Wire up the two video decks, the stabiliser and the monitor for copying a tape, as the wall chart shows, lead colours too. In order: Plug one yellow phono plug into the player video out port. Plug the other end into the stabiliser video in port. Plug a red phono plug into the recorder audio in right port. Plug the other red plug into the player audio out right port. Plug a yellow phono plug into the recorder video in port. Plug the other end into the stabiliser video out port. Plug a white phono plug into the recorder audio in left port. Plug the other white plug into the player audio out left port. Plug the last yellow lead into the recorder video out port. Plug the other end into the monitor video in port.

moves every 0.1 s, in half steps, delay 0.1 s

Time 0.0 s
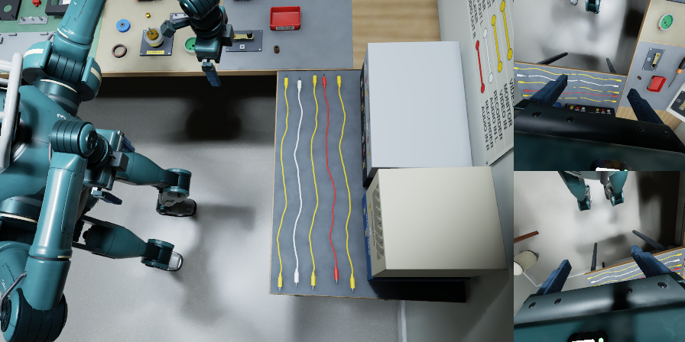C571 R403723325501600500514500599110e388681252 L454723393499600500514500599110e399682442

hold
B504501501
B514504504
B528509509
B541514513
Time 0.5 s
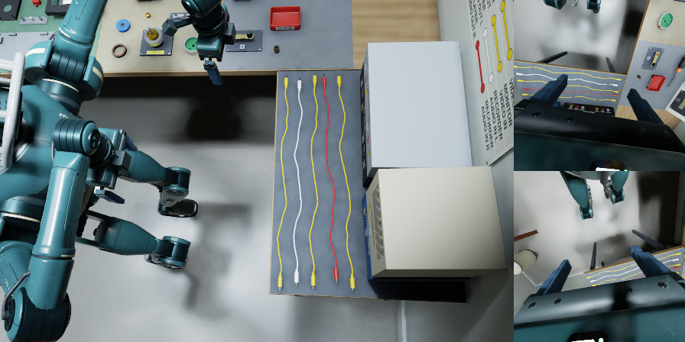C571 R406722326501600501514499599110e391681252 L457723394500600500514500599110e401682443

B551517516
B557519518
B559520518
B557519517
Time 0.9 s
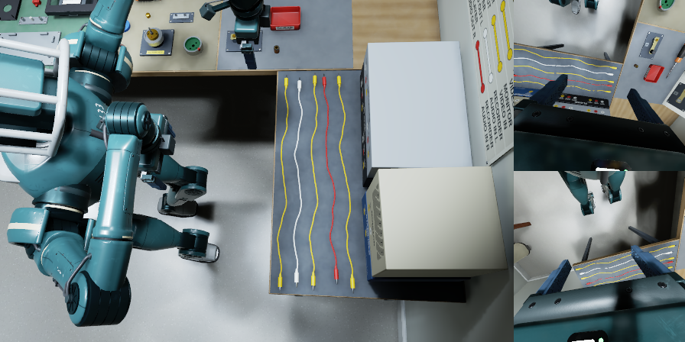C571 R430723334501600501509499600110e415681259 L477723405499600500509500600110e417682449

B552517516
B543514514
B531510510
B516505505
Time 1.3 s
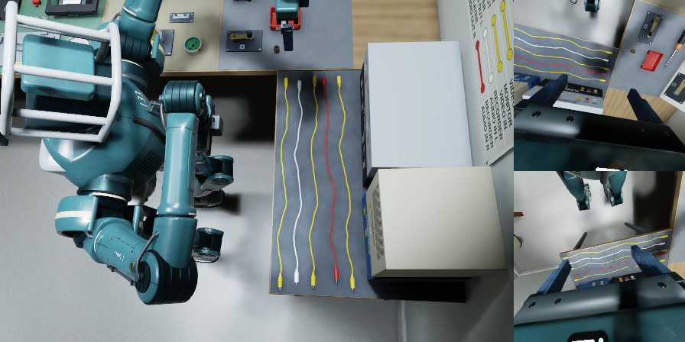C571 R452723342500600500504500600110e442681267 L497724415499600500504500600110e435682457

hold
hold
hold
hold
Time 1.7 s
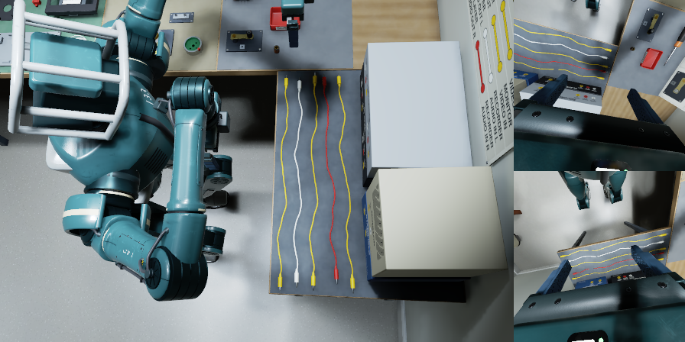C571 R454723343501600500504499600110e447681268 L498723416499600500504500600110e438682459

hold
hold
hold
R506504494500512500460 L503508499500506500460
R518510488500526500460 L507516497500514500460
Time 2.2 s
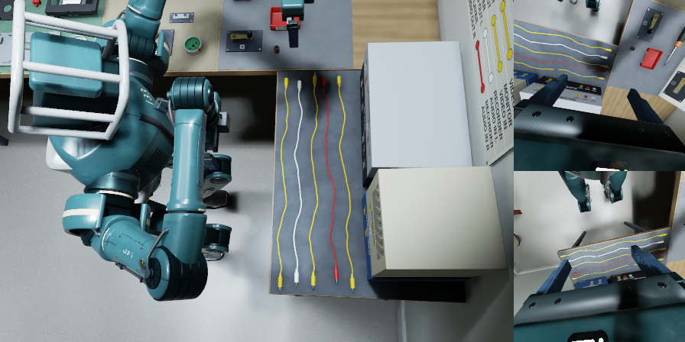C571 R454723343501600500504499600110e447681268 L498723416499600500504500600110e438682459

R533520476500548500460 L513532494500526500460
R544530467500568500460 L520544492500536500460
R553536461500582500460e485504468 L524554489500542500460
R557536458500586500460e483502472 L524554489500544500460
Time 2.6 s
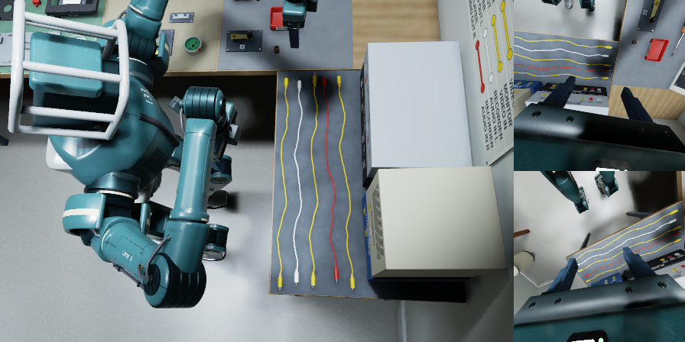C571 R460727338501600500535499593079e446682264 L501730415499600500521500598080e441685459

R558534457500590500460e486504474 L524556489500546500460
R556536456500590500466e491508477 L526556491498546499465
R558536457500588500500e493508481 L526556491498546499500
R558536457500588500500e494508487 L523556491501546498500
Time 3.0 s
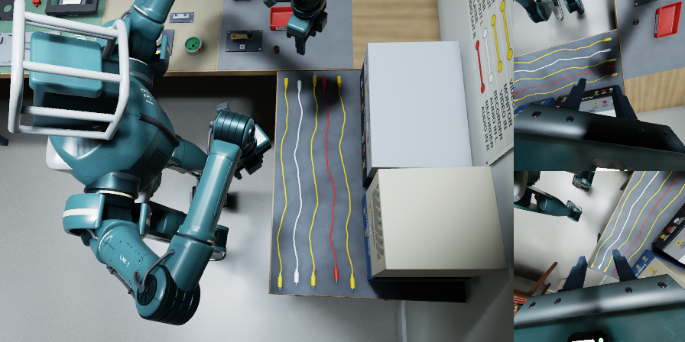C571 R472734329500600500584499554043e443683259 L506741413499600500552501586044e446690458

R558536457500588500500e497506491 L520554492505546503500
R557536458500588500500 L518552495511542509500
R557536461508588498500 L518550498516540513500
R558536464519586493500 L516548501522538514500
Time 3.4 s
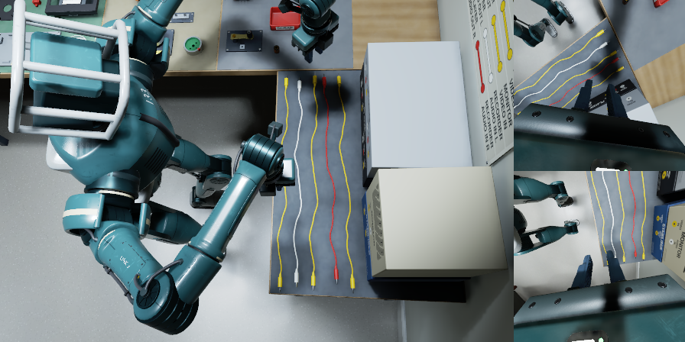C571 R484742320500600501600500493027e442685257 L510753411497600504577500564027e452695455

R558538464525584488500e480522458 L514546500524536514500e535506451
R558538464524586485500e477516463 L513544502525536512500
R558540464521586480500 L515544503525538509500
R557544466517584478500 L518546505526538508500
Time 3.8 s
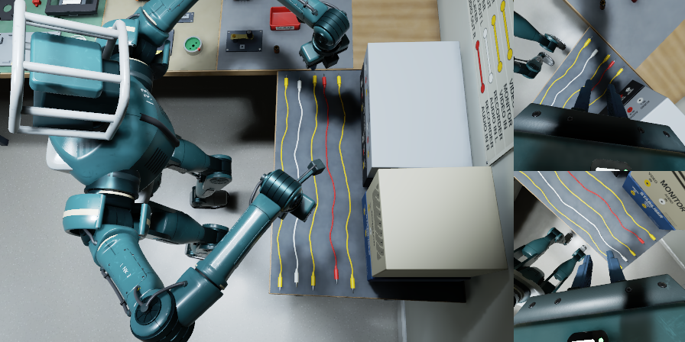C571 R496750312512598514576500435027e439689249 L513763411490597522591500541027e460697445

R556548463512584475500e493516481 L518546505527538506500
R554550462509584472500e506526484 L519544503528536504500
R550554461506586470500e519534493 L519544503528536504500
R547556462503586471500e532536507 L519544503528538502500e522530471
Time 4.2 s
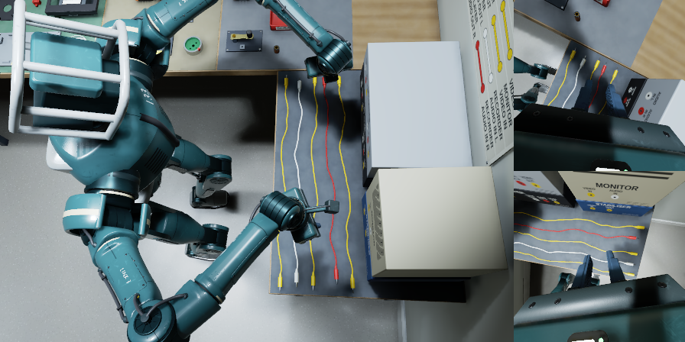C571 R508759304536593509526499404027e438693245 L517772412494590542599500515027e466701436

R543556461497586469500e546526528 L521544504527538499500e517532478
R540556462492586468500e559534542 L521544504528536497500e515536481
R537558460488586471500e568540557 L521544504528536494500e516536484
R533560457486586474500 L521544504526536493500e513540492
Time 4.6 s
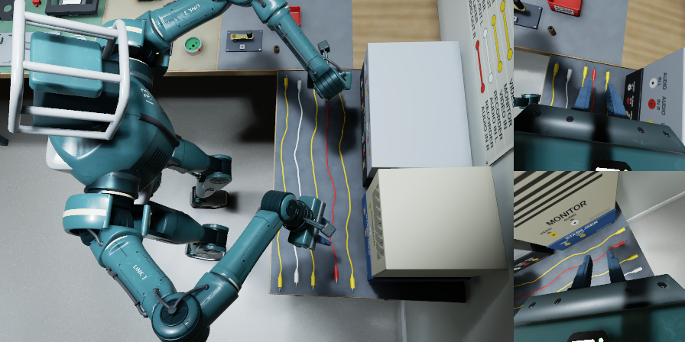C571 R517771296553583480466499406027e447700249 L521781413507580560599500488027e470707431

R531562458481582478500 L522548507523532494500e511544495
R528566458481576482500 L521554509518526495500e509542494
R528580458483558486500e549582564 L518556512512518496500e506548502
R526588457488540492500e532592538 L514550514508512496500e504548508
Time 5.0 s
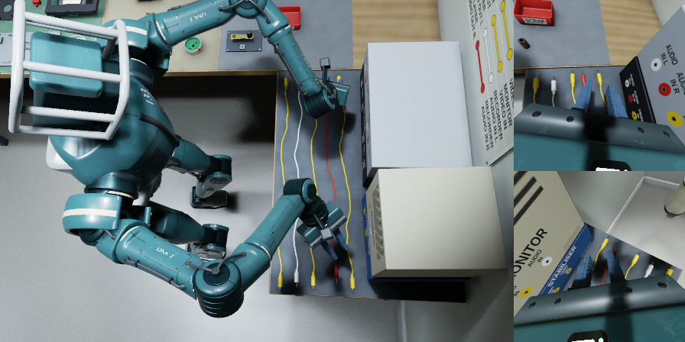C571 R523785287542570442420499441027e461710266 L525792415525568568594500465027e472716429

R518572466493524496500 L508538513505508496500e503536507
R508542481497512498500 L507522507e500524507
R501520491498506499500 L504510505501502498500e499520509
R501512496 L501506503e499518509
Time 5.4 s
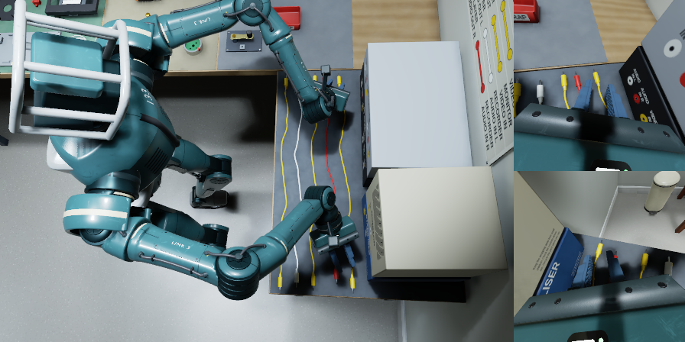C571 R527799281531565430409500459027e466724272 L528800417532565569591500459027e473724430

hold
R501502498 L499502502
hold
hold
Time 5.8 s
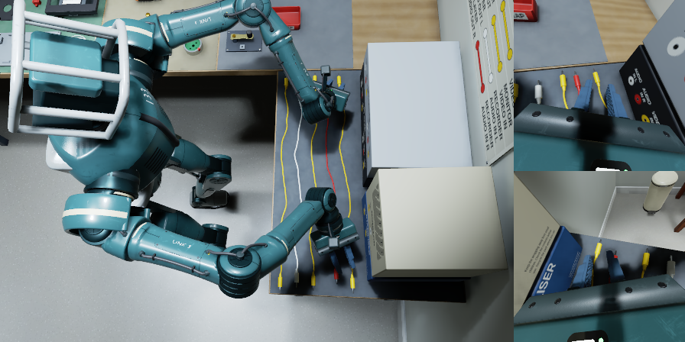C571 R527801280531564430408500460027e466725273 L528801417532564569591499459027e473726431

hold
R511516488500498500500 L503518514
R522532478500496500500 L508536527502498501500
R523538470e497538493 L512542537
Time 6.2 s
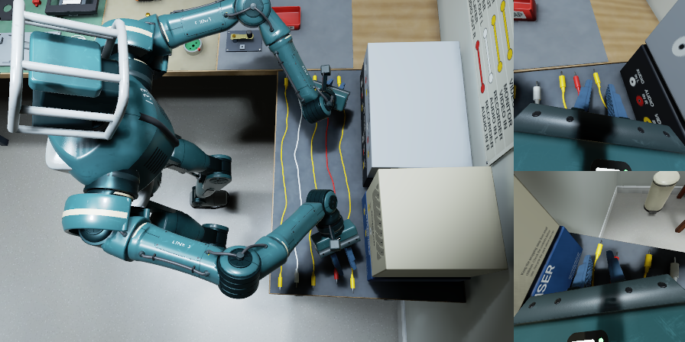C571 R529803278531564430409500459027e466726272 L528803419532564570591500459027e473727432

R517532471e494538487 L514534533
R511524473e494532487 L511524527
R509516482e498516496 L508516517
R505512489 L505512511e496518509
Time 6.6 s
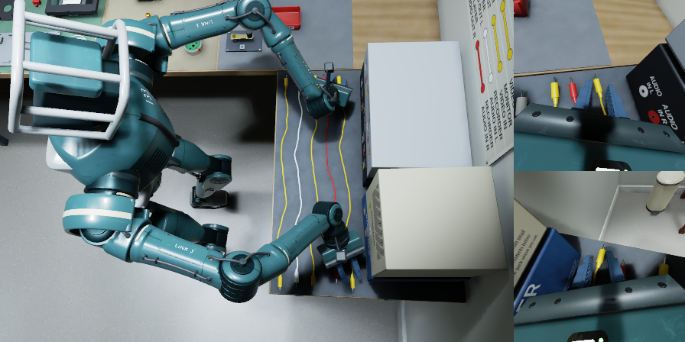C571 R532809273532564430409500458027e465733271 L531810425531564570591500459027e472731433

R504504493 L503504507e495516511
R501502498 L501502503
L502500501
hold
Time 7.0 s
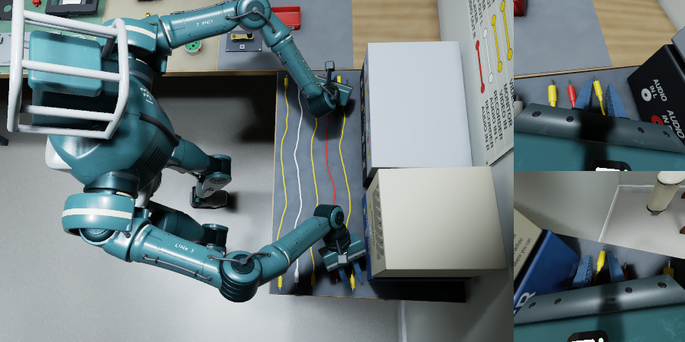C571 R533810272532564431409500458027e465734271 L531811427531564570591500459027e472734434

hold
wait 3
R501500498500500500473 L500500500500500500473
hold
hold
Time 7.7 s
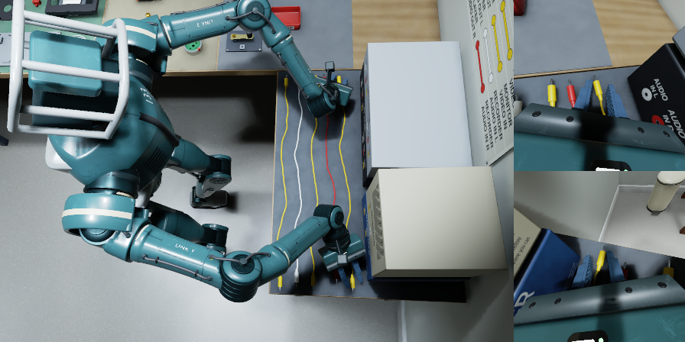C571 R533810272532564431409500458025e465734271 L531811427531564570591500459025e472734434

hold
hold
hold
R493492503500496500500 L499490494500504500500
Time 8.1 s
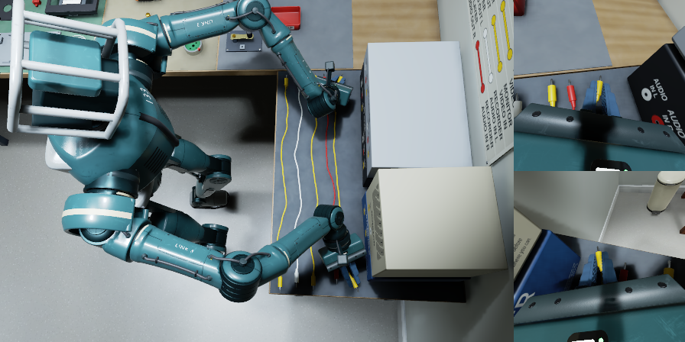C571 R533810271532564430409500458011e465734271 L531811426531564570591500459010e472734434

R482476509500490500500 L496470488500514500500
R473460525500478500500 L496452463500528500500
R468450548500462500500 L495448429500544500500
R474456567500450500500 L497458397500554500500
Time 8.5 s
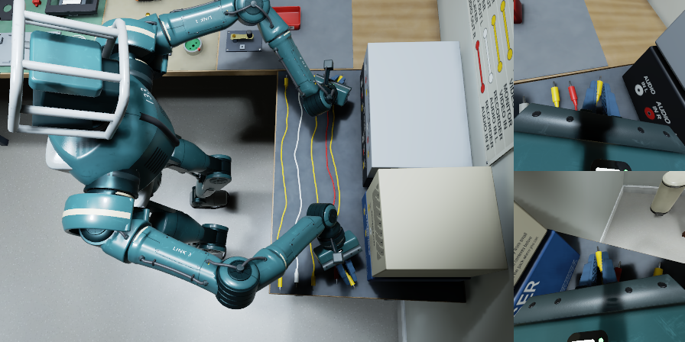C571 R530806274538564433413500451011e464729266 L531805423538564567587500450010e471730437

R488474576500446500500 L499478379500558500500e508474474
R496488582500444500500 L500492367500560500500e511482462
R500494582500444500500 L498496366500558500500e511486459
R501494585501442498500 L496492365500558500500
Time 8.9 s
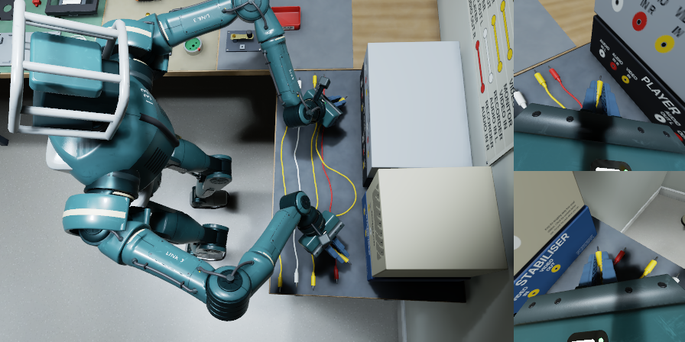C571 R526799289560564452437500422011e461722262 L530800399561564546560500420010e472724433

R498496585500442500500e499484502 L494494366500560500500
R503498586500444500500e501484506 L496496365498560499500
R510504589502444501500e503492507 L498500366498558499500
R518510574502454501500e504508505 L504508390500548500500
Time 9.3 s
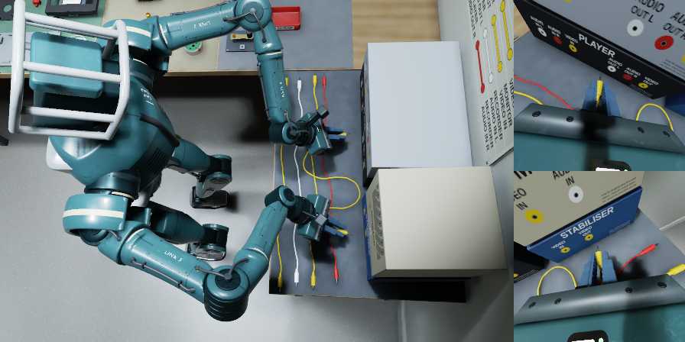C571 R526798307574564480474499403011e461719262 L529799371575564516521500402011e474723424

R524512547500470500500e503522502 L513514430500532500500
R524514526500486500500e503532499 L516516465500516500500
R517510511500494500500e501520498 L513512484499506502500
R509504504e502506504 L507504493
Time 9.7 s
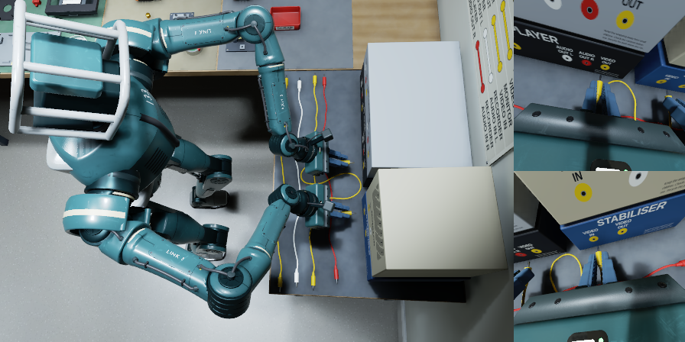C571 R530801319576564498498499400011e462723263 L531801354577564497496500400011e475724417

L502502497500502500500
R502502501 L501502498
hold
hold
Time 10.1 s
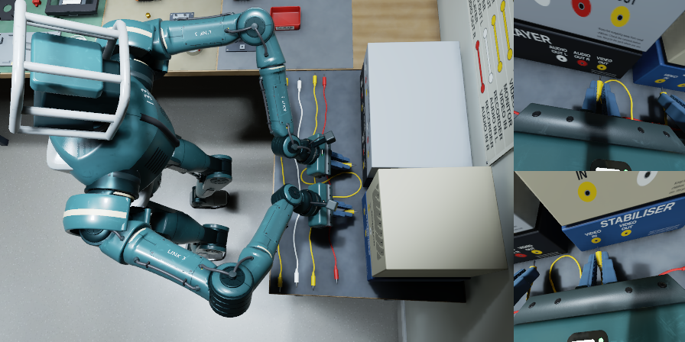C571 R532801319577564499499499400011e462724264 L532802353576564496494500400011e475725417

hold
hold
hold
R498500499
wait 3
R503502502 L509502501
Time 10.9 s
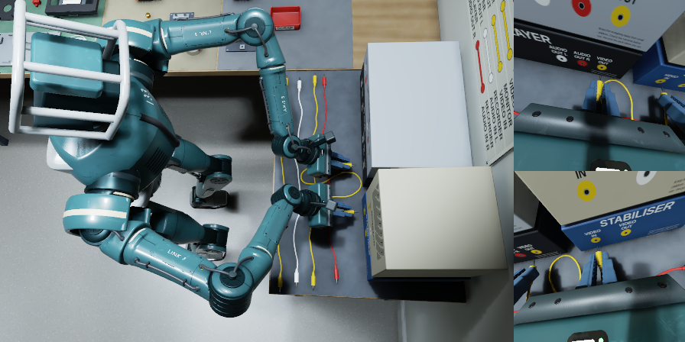C571 R532801319577564499499499400011e462724264 L532802353576564496494500400011e475725417

R506502502 L517502499
R511502502 L520502499
R512502501 L516502498
R512502501 L513502499
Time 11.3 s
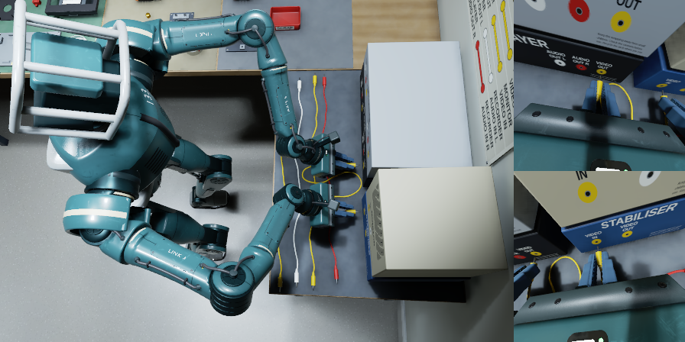C571 R533802319577564499499499400011e463724264 L535802353576564496494500400011e475726416

R512500501 L510500499
R512498501 L510498499
R510500499 L510498499
R507500500 L507500500
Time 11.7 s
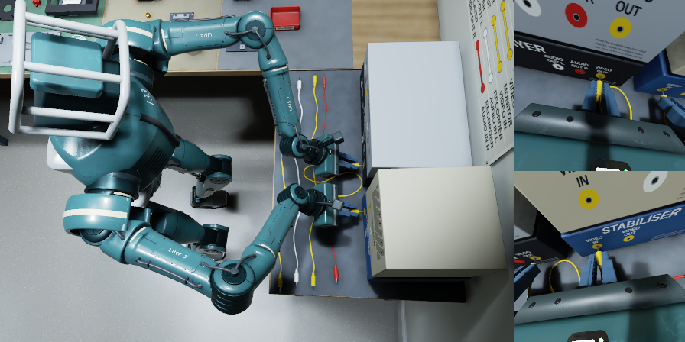C571 R536802319577564499499499400011e463725265 L537802353576564496494500400011e475726415

R507500500 L507500500
hold
R507502500501500498500
hold
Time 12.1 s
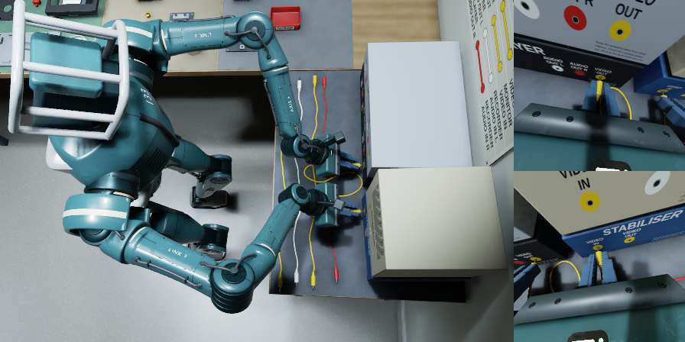C571 R536802319577564499499499400011e463725265 L538802353576565496494500400011e475726415

R503502499
R506502499 L507500500
R513502499501500498500 L514500500499500497500
R522502500501500496500 L524502499499500494500
R527502499499500494500 L529502500498500492500
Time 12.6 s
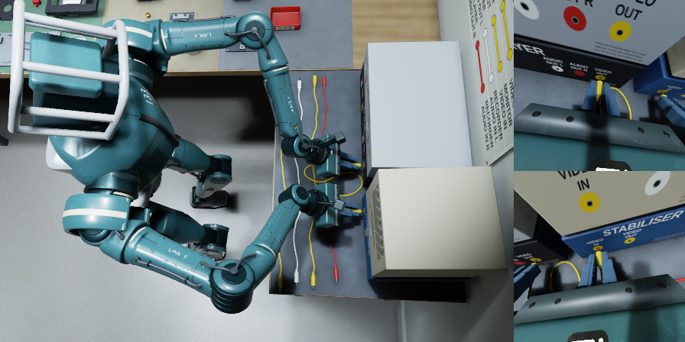C571 R537802319577564499499500400011e463725265 L538802353576565496494500400011e475727415

R529502500499500494500e505506511 L529500500498500492500
R530502498500500493500e503502507 L532500499500500493500
R530502498
L524500499
